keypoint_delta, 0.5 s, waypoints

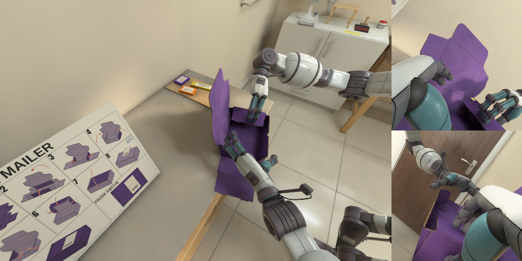R 259 550 595, -16 91 -38, -33 -41 -85, 56, tips 21 20 153, 30 96 155, 6 96 154. L 214 526 411, 30 24 92, 89 28 -36, 119, tips 22 26 145, 30 -142 146, 6 -143 147. Base. Camera 1416, 2 74 68, 100 -2 0

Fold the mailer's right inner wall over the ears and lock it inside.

R501503503498498491501499499t500501500i500500500m500496501 L491511495511482497504518499t500500500m500500500 B500500500
